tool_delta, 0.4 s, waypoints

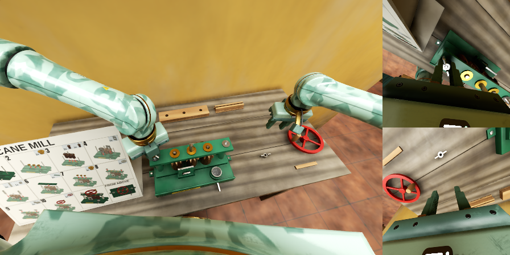R 328 474 336, 1 99 13, -100 0 6, 40. L -122 449 202, 0 100 0, 84 0 54, 16. Base. Camera 621, 0 82 57, 100 0 0

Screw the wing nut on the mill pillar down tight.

R509500509498501474496 L501500485500500500522 B500500500
